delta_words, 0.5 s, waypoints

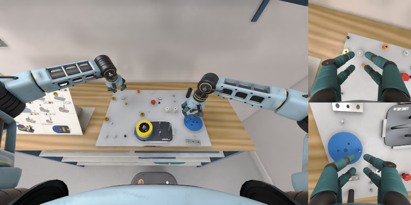R 198 497 314, -9 100 -1, -99 -9 7, 16, tips 19 -16 131, 19 16 131, -19 17 131, -19 -16 131. L -222 438 466, -11 91 41, 97 0 26, 22, tips 19 19 131, 19 -19 131, -19 -19 131, -19 19 131. Base. Head 0 52. Camera 582, 0 78 62, 100 0 0

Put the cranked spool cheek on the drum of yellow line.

R left 3 down 49 near 2 tipaway 1 ccw 1 tipright 5 open 1t500500500i500501501m500500500r500500500 L open 1t500500501i500500500m500500500r500501500 B500500500
